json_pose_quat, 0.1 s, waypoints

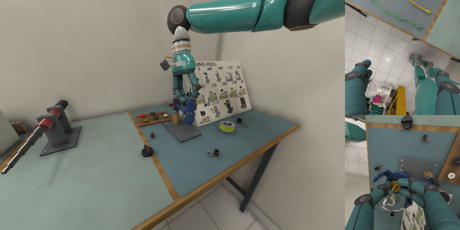R 410 -381 144, -20 3 -98, 97 -11 -20, 14, tips 0 -32 149, 12 -2 138, -12 0 139. L 290 342 338, 1 0 -100, 10 -100 0, 126, tips 0 75 145, 12 -74 147, -12 -74 147. Base. Head -46 26. Camera 172 -66 272, 63 -65 -43, -72 -70 0
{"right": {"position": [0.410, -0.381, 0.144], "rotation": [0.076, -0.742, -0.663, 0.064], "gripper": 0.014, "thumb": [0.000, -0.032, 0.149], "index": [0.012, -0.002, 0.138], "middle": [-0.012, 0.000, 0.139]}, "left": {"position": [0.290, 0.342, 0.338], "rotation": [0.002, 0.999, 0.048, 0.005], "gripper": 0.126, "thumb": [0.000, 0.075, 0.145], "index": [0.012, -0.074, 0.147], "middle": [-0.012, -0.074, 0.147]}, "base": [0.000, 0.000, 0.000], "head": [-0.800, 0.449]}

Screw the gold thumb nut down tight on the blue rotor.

{"right": {"position": [0.411, -0.382, 0.144], "rotation": [0.080, -0.779, -0.620, 0.060], "gripper": 0.000, "thumb": [0.000, -0.008, 0.144], "index": [0.012, -0.017, 0.126], "middle": [-0.012, -0.018, 0.126]}, "left": {"position": [0.290, 0.343, 0.338], "rotation": [0.002, 0.999, 0.044, 0.002]}}
